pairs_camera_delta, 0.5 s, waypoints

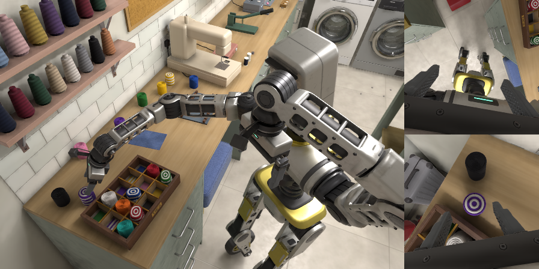R -425 181 1047, -49 70 52, -29 -69 66, 73. L 128 69 653, -1 70 71, -48 -63 61, 110. Base. Camera 993, 1 -70 -71

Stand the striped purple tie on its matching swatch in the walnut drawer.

R: position x=-6 y=+6 z=+9 rotation rx=-1.3 ry=-1.1 rz=+2.4 | L: position x=+0 y=+0 z=+0 | base forward=+0 left=+0 turn_left=+0.0
